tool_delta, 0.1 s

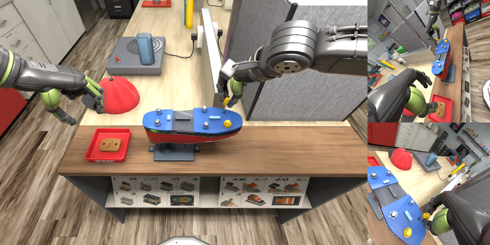R 121 344 370, 0 100 -1, -38 1 92, 14, tips 15 32 124, 24 59 125, 6 61 125, -9 41 61, -21 40 55. L -223 298 276, 3 100 1, -76 3 -64, 44, tips 15 -18 124, 24 -76 126, 6 -77 125, -10 -40 66, -22 -39 59. Base. Head 0 50. Camera 1387, 0 77 64, 100 0 0

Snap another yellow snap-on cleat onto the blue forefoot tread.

R500499509500500500486t501504499i499498500m500498499r500500500l499500501 L500500500500500500501t500500500i500500500m500500500r500500499l500500500 B500500500
